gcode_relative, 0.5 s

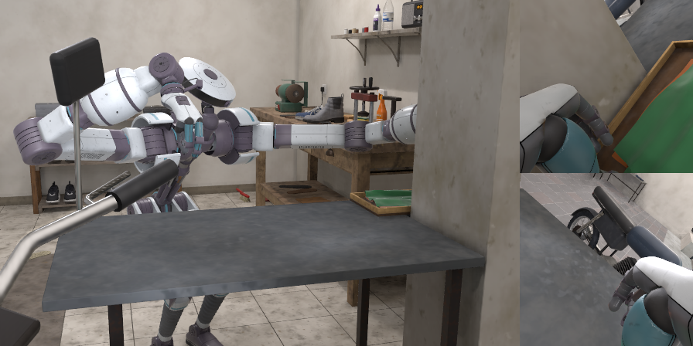R 673 -364 1034, 0 -1 -100, 98 -18 0, 36, tips 23 19 141, 23 97 142, 9 54 93. L 963 453 890, 8 1 -100, -67 74 -4, 37, tips 21 -29 153, 29 -86 155, 6 -86 155. Base. Camera 1997 -1157 1297, -77 60 -20, 62 79 0

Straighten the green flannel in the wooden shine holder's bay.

T1 G91 G1 X0.0 Y0.0 Z0.0 A0.0 B0.0 C0.0 S35.9
T2 G91 G1 X-12.7 Y10.6 Z81.5 A-0.2 B0.6 C4.5 S64.4
T2 M100 (thumb) 0.0 15.1 0.8
T2 M100 (index) 0.1 -15.8 0.0
T2 M100 (middle) -0.1 -15.5 0.1
